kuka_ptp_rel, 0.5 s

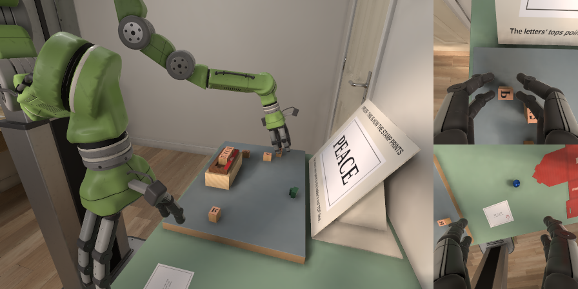R joints 25 -30 64 70 141 125 -142, 418 -330 924, 9 5 -99, -27 -96 -7, 126, tips 18 -74 147, 18 74 147, -18 74 147, -18 -74 147. L joints 19 4 37 41 28 -74 89, 600 340 822, 37 0 -93, -1 -100 0, 38, tips 19 26 147, 18 -28 146, -18 -27 147, -18 27 146. Torso joints 814. Base. Camera 620 -553 1212, -29 87 -40, 95 31 -1

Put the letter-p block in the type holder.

L: PTP_REL {A1 -0.03, A2 0.50, A3 -0.64, A4 -0.49, A5 -0.22, A6 0.77, A7 -0.33}
L: GRIP(29.9)
L: SET_thumb({thumb_x 0.0, thumb_y -0.7, thumb_z 0.4})
L: SET_index({index_x 0.0, index_y 2.4, index_z 0.9})
L: SET_middle({middle_x 0.0, middle_y 2.0, middle_z 0.9})
L: SET_ring({ring_x 0.0, ring_y -1.4, ring_z 0.9})
